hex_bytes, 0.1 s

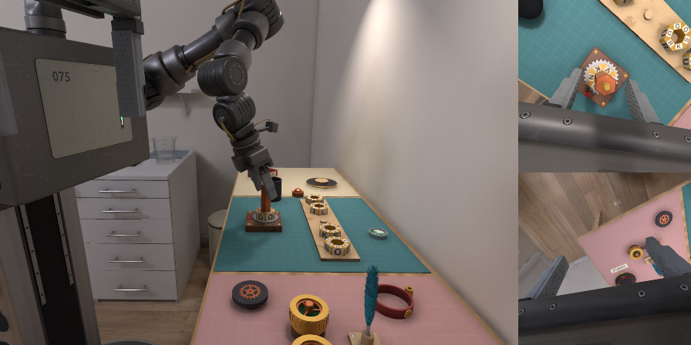R -135 14 228, 0 100 0, 25 0 97, 110. L 17 240 700, 34 93 16, 43 0 -90, 62. Base. Camera 1138, 0 27 96, 100 -1 0

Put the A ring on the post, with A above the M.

8008008008008008000008F17E778C77C7789716FF800800800
